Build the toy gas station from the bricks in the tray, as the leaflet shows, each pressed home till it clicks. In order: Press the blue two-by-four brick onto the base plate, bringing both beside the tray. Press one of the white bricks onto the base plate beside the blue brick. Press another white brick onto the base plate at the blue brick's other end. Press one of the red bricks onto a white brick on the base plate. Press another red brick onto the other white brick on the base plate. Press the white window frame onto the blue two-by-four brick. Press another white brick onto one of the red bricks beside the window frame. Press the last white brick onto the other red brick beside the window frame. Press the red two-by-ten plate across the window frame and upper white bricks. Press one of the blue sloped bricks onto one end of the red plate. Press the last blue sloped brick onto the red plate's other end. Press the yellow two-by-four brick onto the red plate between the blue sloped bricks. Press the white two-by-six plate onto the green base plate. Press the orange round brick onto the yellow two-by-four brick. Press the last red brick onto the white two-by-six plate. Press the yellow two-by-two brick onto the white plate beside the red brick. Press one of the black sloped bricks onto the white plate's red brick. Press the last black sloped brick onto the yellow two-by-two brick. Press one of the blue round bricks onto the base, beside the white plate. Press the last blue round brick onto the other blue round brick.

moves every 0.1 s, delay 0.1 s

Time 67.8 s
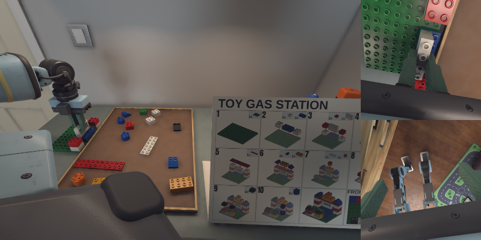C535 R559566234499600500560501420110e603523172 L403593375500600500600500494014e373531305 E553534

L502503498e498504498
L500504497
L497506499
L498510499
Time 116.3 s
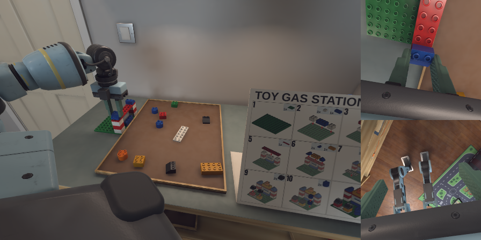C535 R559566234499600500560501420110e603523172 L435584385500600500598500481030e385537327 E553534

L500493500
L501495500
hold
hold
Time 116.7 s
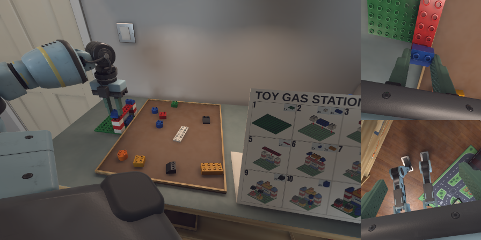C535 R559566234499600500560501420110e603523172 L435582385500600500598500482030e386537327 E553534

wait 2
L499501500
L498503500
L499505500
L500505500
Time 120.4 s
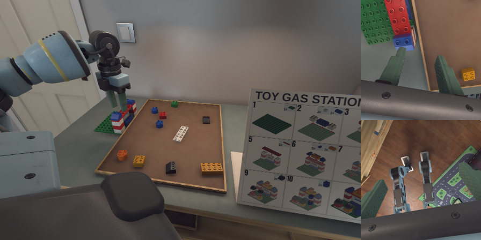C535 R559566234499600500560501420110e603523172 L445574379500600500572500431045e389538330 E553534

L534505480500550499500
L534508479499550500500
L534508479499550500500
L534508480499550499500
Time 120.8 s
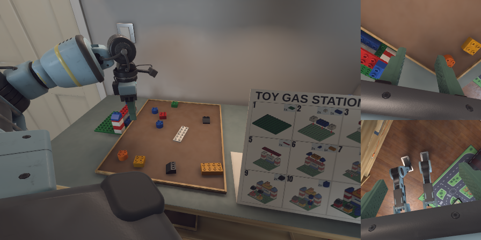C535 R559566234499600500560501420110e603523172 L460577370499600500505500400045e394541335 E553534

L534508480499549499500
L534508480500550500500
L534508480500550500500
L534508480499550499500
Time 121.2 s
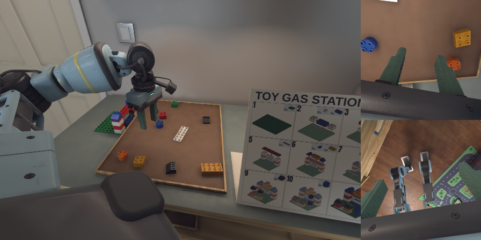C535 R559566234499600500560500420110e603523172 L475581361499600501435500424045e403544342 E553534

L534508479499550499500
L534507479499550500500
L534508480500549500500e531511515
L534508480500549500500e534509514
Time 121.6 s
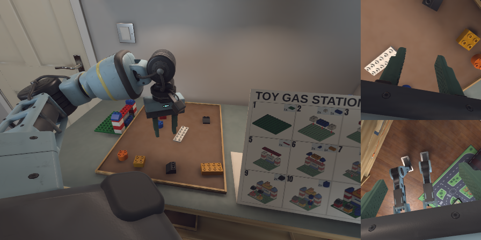C535 R559566234499600500560500420110e603523172 L489584352500600500401500488045e415550349 E553534

L534507480499550500500
L534508480499550500500
L534508480499550499500
L534508479499550500500
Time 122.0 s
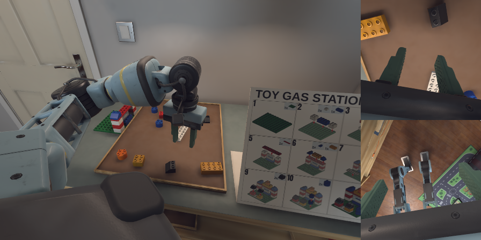C535 R559565234499600500560500420110e603522172 L504586343500600500419500559045e431553353 E553534

L533508480500550500500e536504505
L532508481500550499500e533499503
L529506483500545499500e532500501
L523505486500535500500e527504500
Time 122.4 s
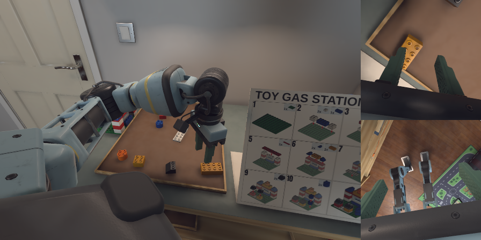C535 R559566234499600500560500420110e603523172 L518590335500600500478499598045e446556355 E553534

L516504490499523500500e517498500
L507502495499511500500
L502500499
hold
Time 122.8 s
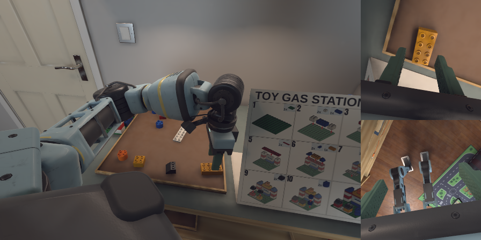C535 R559566234499600500560501420110e603523172 L522591332500600500500500600045e451555355 E553534

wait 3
L499500500
hold
L499500500
hold
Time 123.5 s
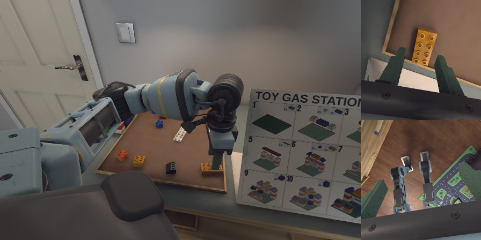C535 R559566234499600500560501420110e603523172 L522591332500600500500500600045e451555355 E553534

hold
L501509503500499500500
L502518505
L501522504
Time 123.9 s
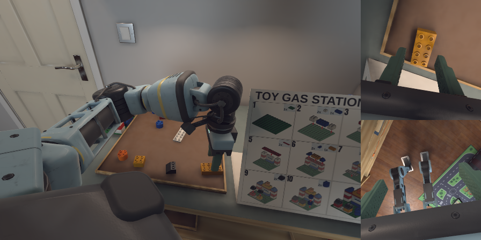C535 R559566234499600500560501420110e603523172 L522595333500600500499500600045e450557355 E553534

L500520501
L500513500
L500506500
hold
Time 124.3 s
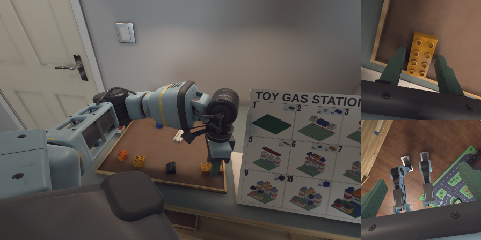C535 R559566234499600500560501420110e603523172 L522601334500600500499500600045e449559355 E553534

hold
L500500500500500500460
L500500500500500500460
L500500500500500500463
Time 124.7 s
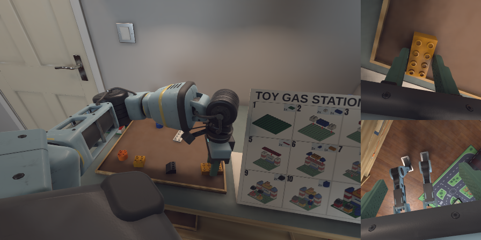C535 R559566234499600500560501420110e603523172 L522601334500600500499500600031e449559355 E553534

hold
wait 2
L497488502500495500500
L492477506500489500500
L478475518501484500500
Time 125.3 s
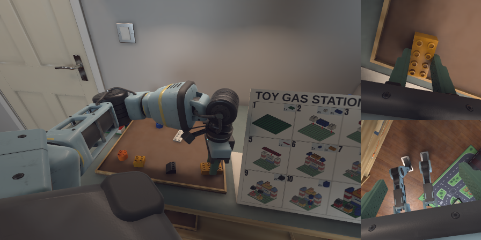C535 R559566234499600500560501420110e603523172 L521598334500600500493500600030e448557355 E553534

L463480529500481500500
L454484535500480500500
L450486537500480500500
L450486538500480500500
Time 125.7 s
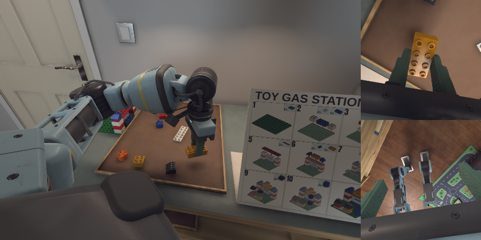C535 R559566234499600500560501420110e603523172 L505589347500600500466500594030e428552353 E553534

L450486539500480500500
L450487539500480501500
L450487538500480501500
L450486538501480500500
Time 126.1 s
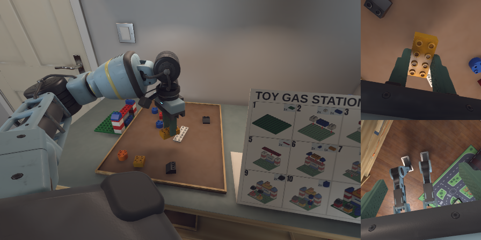C535 R559566234499600500560501420110e603523172 L483584364500600500440500580030e409547346 E553534

L450486539501480500500
L450486539500480501500
L450487539500480501500
L450488538501480501500e488499493
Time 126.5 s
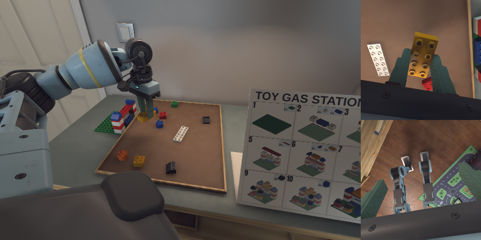C535 R559566234499600500560501420110e603523172 L462577381500600499419501558030e399543340 E553534

L451488537501480500500
L457492533500480500500
L464499528500481501500
L478508518501485501500
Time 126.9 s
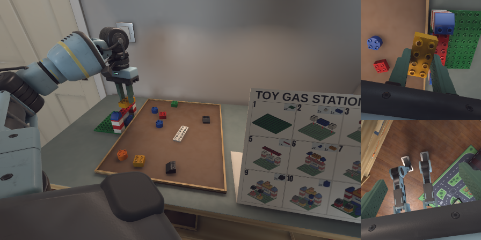C535 R559565234499600500560501420110e603523172 L442573396501600499405501531030e397543338 E553534

L490513509501490501500
L497509503501495501500
L500503500500498500500
hold
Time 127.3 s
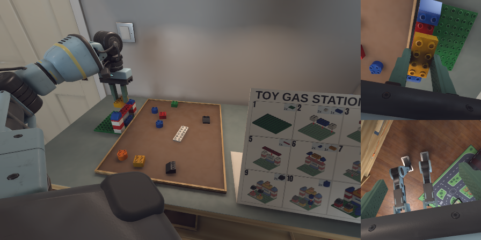C535 R559565234499600500560501420110e603523172 L437577399500600500402500519030e396542337 E553534

hold
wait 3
L501500500
hold
hold
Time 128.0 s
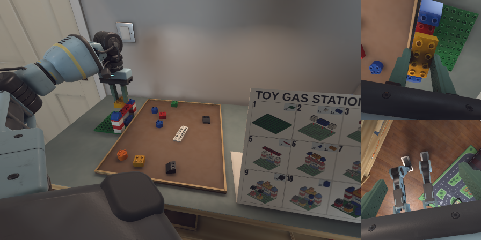C535 R559565234499600500560501420110e603523172 L438577399500600500402500518030e396542338 E553534

hold
L500505503
L500511505
L500514504
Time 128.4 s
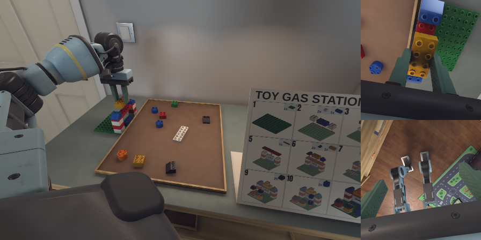C535 R559565234499600500560501420110e603523172 L438579400500600500402500518030e397543338 E553534

L500514501
L500510499
L500506499
L500504500
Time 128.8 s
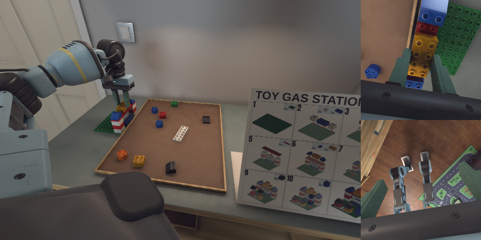C535 R559565234499600500560501420110e603523172 L438583400500600500402500518030e396543337 E553534

L500503500
L500502499
L499502498
L499503500
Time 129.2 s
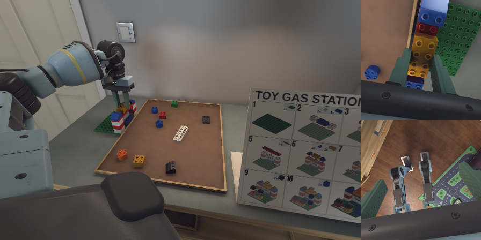C535 R559565234499600500560501420110e603523172 L438584400500600500402500518030e395542337 E553534

L499504503
L501505503
L503507502
L502513501
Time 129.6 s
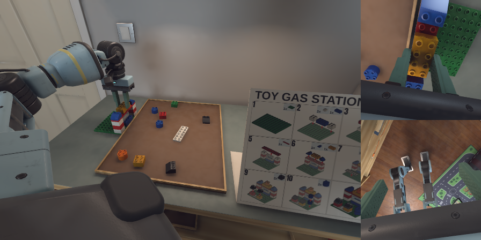C535 R559565234499600500560501420110e603523173 L438584401500600500402500518030e396543338 E553534

L500518501
L500511501
L500505501
L500503501
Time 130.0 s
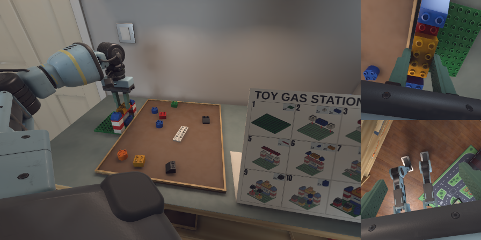C535 R559566234499600500560501420110e603523173 L438585401501600500402500518030e396542337 E553534

hold
hold
L500500500500500500500
hold
hold
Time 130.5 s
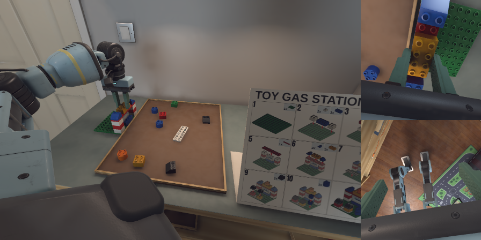C535 R559565234499600500560501420110e603523172 L438585400501600500402501518030e395542337 E553534

hold
L500500500500500500510
hold
hold
L500494500
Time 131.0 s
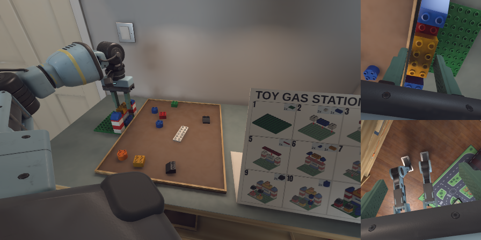C535 R559565234499600500560501420110e603523172 L438585400501600500402501518040e395542337 E553534

L501486500500500501505
L504476499500491501500
L507468498500478500500
L516471495500466500500
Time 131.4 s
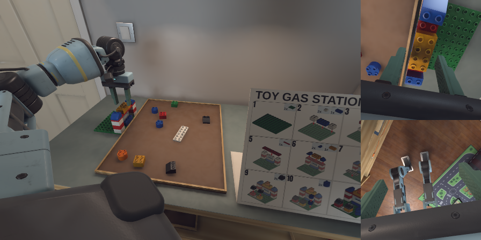C535 R559565234499600500560501420110e603523172 L439577400500600500400500509045e398543339 E553534

L527480491500458500500
L533492488500455500500
L534503487500455501500
L535511487500455501500
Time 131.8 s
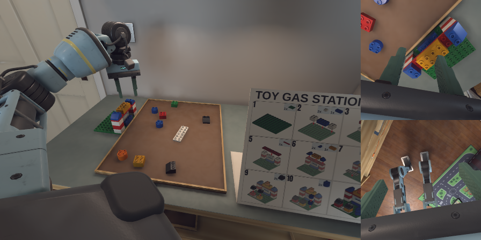C535 R559565234499600500560501420110e603523172 L450570396500600500414500449045e403544343 E553534

L536514487500454500500
L535515487500454500500
L536516487500453500500
L535516487501453500500
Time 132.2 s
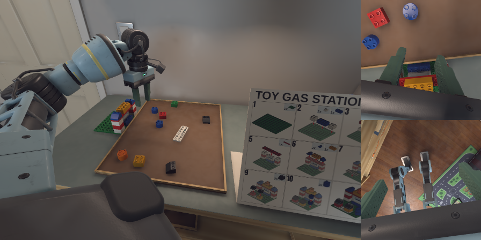C535 R559565234499600500560500420110e603523172 L465576390499600500465500406045e409547346 E553534

L535515487501453500500e515505508
L536515487500453500500e517504508
L537515487500452500500e520508508
L536515487501451500500e521509508
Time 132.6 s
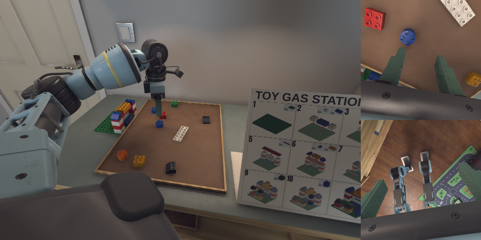C535 R559566234499600500560501420110e603523172 L481583385500600500534500406045e417550350 E553534

L535515487501451500500
L532513488501455500500
L526511490500464500500
L519508493500476500500
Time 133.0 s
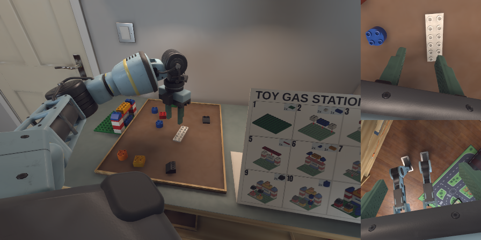C535 R559565234499600500560500420110e603523172 L495589379500600500586500448045e427553352 E553534

L509504497500488500500
hold
L500500500
hold
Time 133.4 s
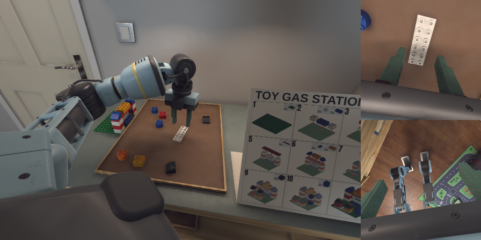C535 R559565234499600500560501420110e603523172 L499590378500600500593500463045e429554353 E553534

L500505500
L499520500
L498531501
L499526501
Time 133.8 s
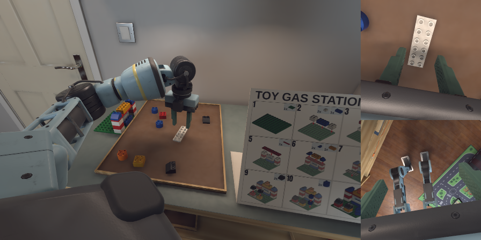C535 R559565234499600500560501420110e603523172 L499596378500600500593500463045e427556352 E553534

L500516500
L500508500501499499500
L499504500
L500501500500500500500
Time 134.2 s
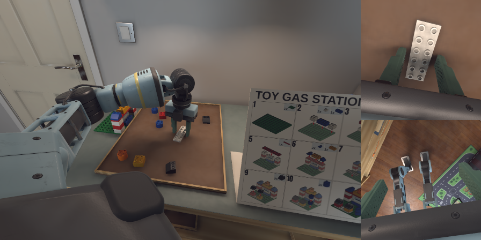C535 R559565234499600500560501420110e603523172 L498602378500600500593500463045e426557352 E553534

hold
hold
L500500500500500500460
L500500500500500500460
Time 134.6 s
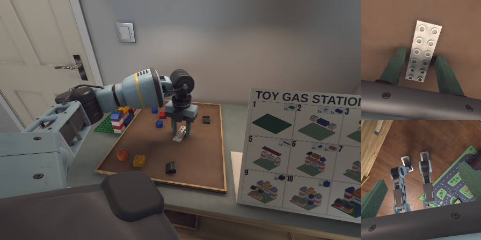C535 R559565234499600500560501420110e603523172 L499602378500600500593500463044e427557352 E553534

L500500500500500500463
hold
hold
hold
L497489501
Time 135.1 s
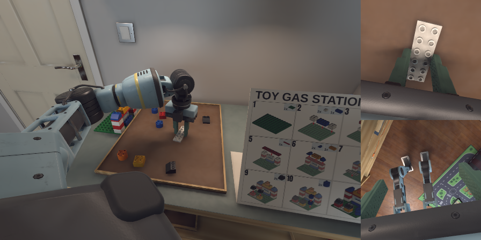C535 R559565234499600500560501420110e603523172 L499602378500600500593500463031e427557352 E553534

L492477503
L478473508500499500500
L463476514500498500500
L452479518500498500500
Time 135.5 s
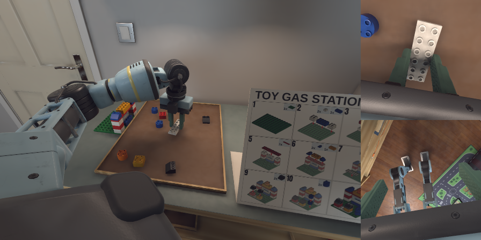C535 R559566234499600500560501420110e603523172 L489592381500600500593500464031e420553351 E553534

L448480519500498500500
L448481519500497500500
L448481519500497500500
L447481519500497500500
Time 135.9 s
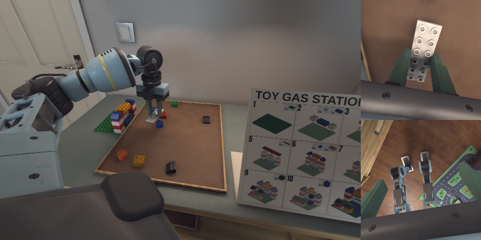C535 R559565234499600500560501420110e603523172 L467584390500600501595500468031e407547345 E553534

L447481520500497500500
L448481520500497501500
L448480520500497501500
L448481519500497500500
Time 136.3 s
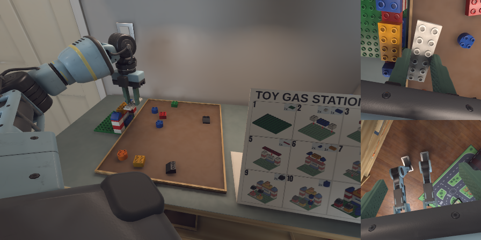C535 R559565234499600500560501420110e603523172 L444575398500600500596500472031e399542340 E553534

L448483519500497500500
L448494519500497501500e495501497
L451508518500498501500
L463529514500498501500
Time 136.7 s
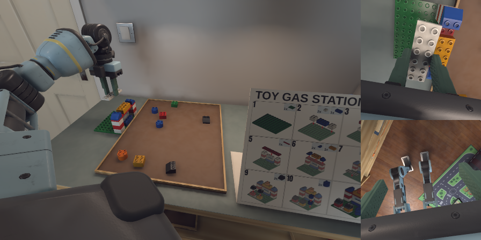C535 R559565234499600500560501420110e603523172 L422573406501600500597499476031e397542338 E553534

L475546509501497501500
L487548504501497500500
L494542502501497500500
L498531501500498500500
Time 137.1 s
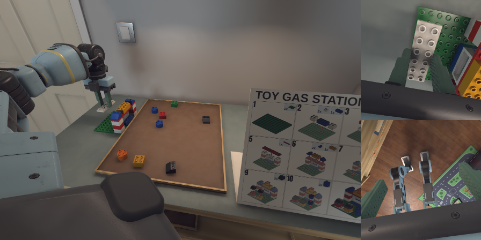C535 R559565234499600500560501420110e603523172 L415592409500600500598500480031e394541335 E553534

L500521500500498500500
L501510500
L500503500
hold
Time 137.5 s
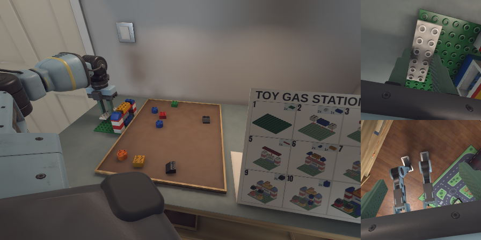C535 R559565234499600500560501420110e603523172 L415597409500600500598500482031e394541335 E553534

hold
L500502497
L500504495500501500500
L499506496
L500507499
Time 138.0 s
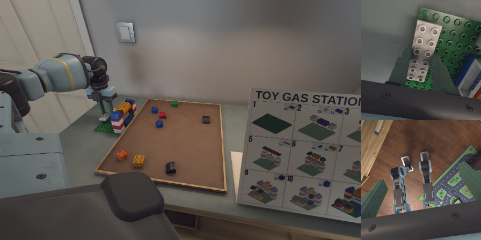C535 R559565234499600500560501420110e603523172 L415599408500600500598500481031e392541334 E553534

L500507500
L500506500
L500504500
hold
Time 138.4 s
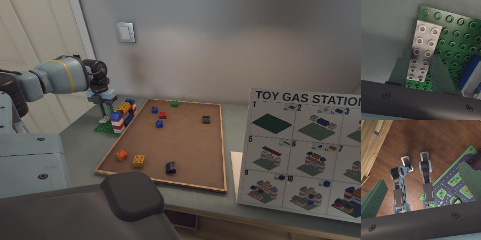C535 R559565234499600500560501420110e603523172 L415601408500600500598500481031e393541334 E553534

L500502502
L501502503
L502502500
L502502497
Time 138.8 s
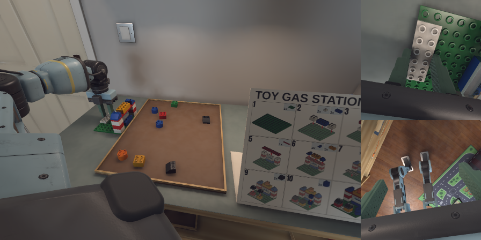C535 R559565234499600500560501420110e603523173 L415602409500600500598500481031e393541335 E553534

L499502497
L497503499
L498504501
hold
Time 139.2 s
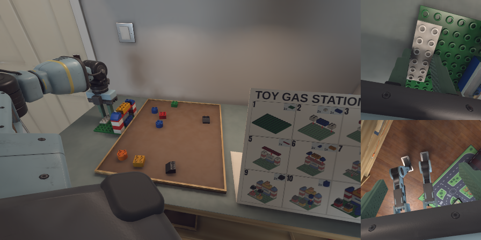C535 R559565234499600500560501420110e603523173 L415602408500600500598500481031e392541334 E553534

L500505501
hold
hold
L500501501500500500500
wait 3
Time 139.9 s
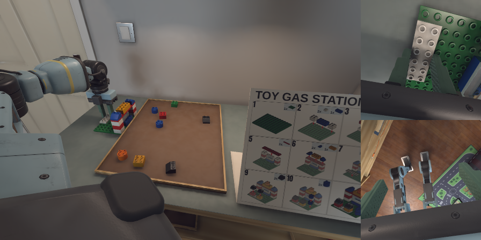C535 R559565234499600500560501420110e603523172 L415602408500600500598500481031e392541334 E553534

L500500500
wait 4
L500500500500500500510
L500500500500500500507
hold
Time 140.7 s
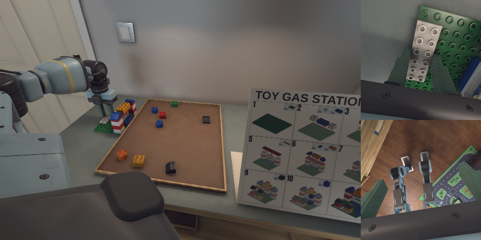C535 R559565234499600500560501420110e603523172 L415602408500600500598500481038e393541334 E553534

hold
L500495500
L500487500
L500487500500500500475
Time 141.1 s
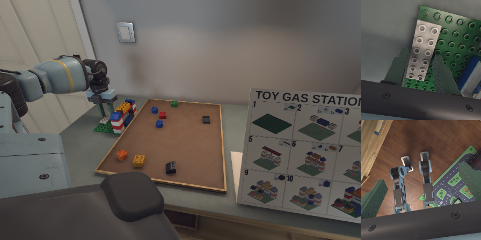C535 R559565234499600500560501420110e603523172 L415599408500600500598500481038e392540334 E553534

L500495499
L500502499
L500505500
L500508500
